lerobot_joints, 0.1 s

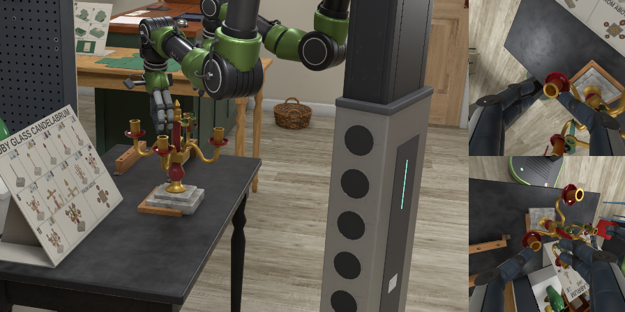R joints 0 4 106 -8 -97 -117, 494 -172 1046, -9 47 -88, -44 77 46, 37, tips 0 -28 145, 12 27 146, -12 26 146. L joints -23 4 98 4 -86 170, 437 67 997, -33 21 -92, 76 -52 -39, 37, tips 0 28 145, 12 -27 146, -12 -27 147. Torso joints 822. Base. Camera -648 1371 1491, 52 -79 -32, -83 -56 3
{"right_j1.pos": 0.3, "right_j2.pos": 4.1, "right_j3.pos": 105.9, "right_j4.pos": -7.5, "right_j5.pos": -97.0, "right_j6.pos": -116.8, "right_grip.pos": 29, "right_thumb_x.pos": 0.0, "right_thumb_y.pos": -27.7, "right_thumb_z.pos": 145.4, "right_index_x.pos": 11.5, "right_index_y.pos": 26.5, "right_index_z.pos": 146.4, "right_middle_x.pos": -11.5, "right_middle_y.pos": 26.2, "right_middle_z.pos": 146.2, "left_j1.pos": -23.4, "left_j2.pos": 4.5, "left_j3.pos": 98.1, "left_j4.pos": 4.1, "left_j5.pos": -86.0, "left_j6.pos": 169.8, "left_grip.pos": 30, "left_thumb_x.pos": 0.0, "left_thumb_y.pos": 27.8, "left_thumb_z.pos": 145.2, "left_index_x.pos": 11.5, "left_index_y.pos": -26.9, "left_index_z.pos": 146.4, "left_middle_x.pos": -11.5, "left_middle_y.pos": -26.5, "left_middle_z.pos": 146.8, "t1.pos": 822.1, "forward.pos": 0.0, "left.pos": 0.0, "turn_left.pos": 0.0}

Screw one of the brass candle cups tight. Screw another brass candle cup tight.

{"right_j1.pos": -2.1, "right_j2.pos": 8.7, "right_j3.pos": 99.7, "right_j4.pos": -5.1, "right_j5.pos": -93.3, "right_j6.pos": -135.9, "right_grip.pos": 29, "right_thumb_x.pos": 0.0, "right_thumb_y.pos": -27.7, "right_thumb_z.pos": 145.4, "right_index_x.pos": 11.5, "right_index_y.pos": 26.0, "right_index_z.pos": 146.3, "right_middle_x.pos": -11.5, "right_middle_y.pos": 26.3, "right_middle_z.pos": 146.1, "left_j1.pos": -23.4, "left_j2.pos": 4.4, "left_j3.pos": 98.2, "left_j4.pos": 4.1, "left_j5.pos": -86.0, "left_j6.pos": 169.7, "left_grip.pos": 29, "left_thumb_x.pos": 0.0, "left_thumb_y.pos": 27.8, "left_thumb_z.pos": 145.2, "left_index_x.pos": 11.5, "left_index_y.pos": -26.8, "left_index_z.pos": 146.5, "left_middle_x.pos": -11.5, "left_middle_y.pos": -26.4, "left_middle_z.pos": 146.9, "t1.pos": 822.1, "forward.pos": -0.1, "left.pos": 0.1, "turn_left.pos": 0.0}
